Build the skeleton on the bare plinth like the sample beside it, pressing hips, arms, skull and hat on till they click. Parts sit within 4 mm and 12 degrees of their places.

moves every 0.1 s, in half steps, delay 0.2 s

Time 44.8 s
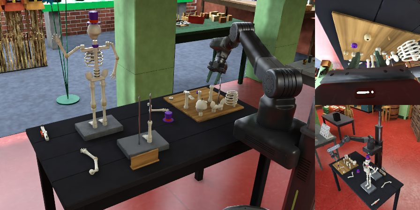C526 R581682703465580451581500441044e604590649

R502546493500502500500
R502556493
R501550496
R500544494
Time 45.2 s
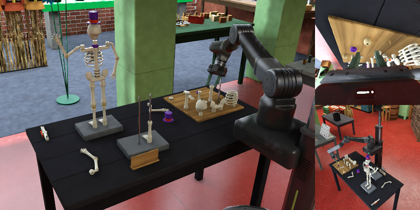C526 R581688703464580451581500441044e604593650

R500536494
R500520497
hold
hold
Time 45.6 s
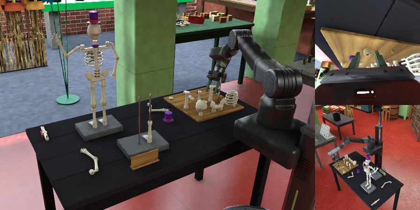C526 R582697702464580451581500441044e604599652

R499496499500500500460
R499498499500500500460
R500498497500500500460
hold
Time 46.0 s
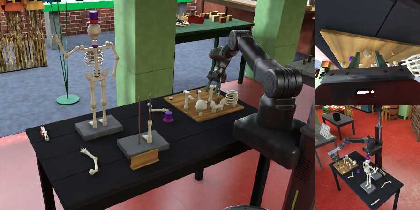C526 R581697702464580451581500441044e604600652

R500496497501500501477
R499498499
hold
hold
